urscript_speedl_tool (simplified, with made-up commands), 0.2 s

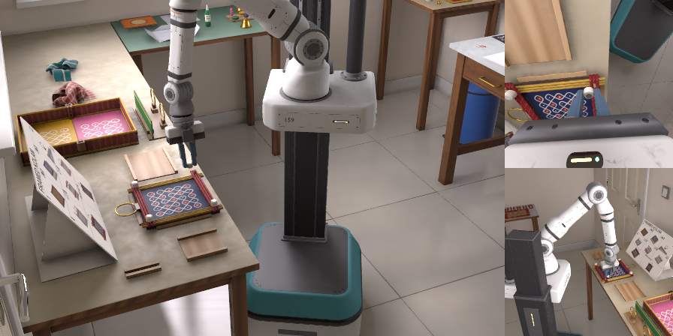R -216 975 1652, 9 97 -22, 94 -1 35, 19. Base. Camera 1037, -1 52 86, 100 2 0

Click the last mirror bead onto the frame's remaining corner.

speedl(in_tool([-0.024, 0.051, 0.006, 0.01, -0.02, -0.02]), a=5)
rq_move(255)
set_base([0.000, 0.000, 0.00])
